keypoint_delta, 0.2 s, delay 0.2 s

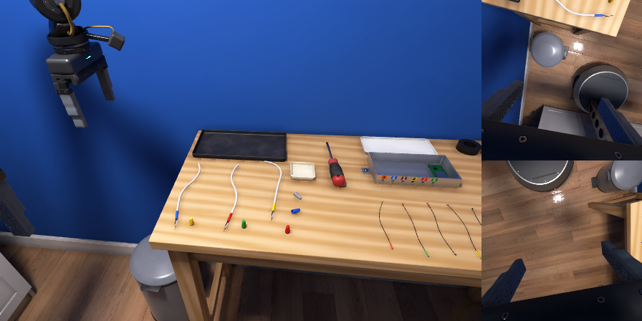R -254 238 144, 0 100 0, 13 0 99, 110. L -322 280 563, 0 100 0, -13 0 -99, 110. Camera 526, -2 61 79, 100 4 0

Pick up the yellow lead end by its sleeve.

R502502500505502542495499463 L502506499514501540504500460
